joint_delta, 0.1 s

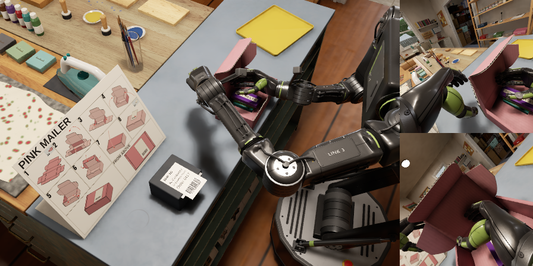R joints 5 6 -41 116 -58 -53 145, 498 -24 965, 83 56 -4, 56 -83 -1, 52, tips 15 14 124, 21 80 125, 4 80 126, -13 81 122, -28 83 110. L joints 83 38 -80 82 108 -46 -7, 574 58 1014, -7 -39 -92, -68 69 -24, 69, tips 15 -5 125, 21 -89 125, 4 -89 126, -12 -90 122, -27 -90 109. Torso joints 408. Base. Camera 341 942 1955, 18 -59 -79, -96 -28 -1

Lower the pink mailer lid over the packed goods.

R494500502490464518539501i500500500m500501500l500501500 L481504524484535495472494t500495500i500506500m500506500r500505500l500505500
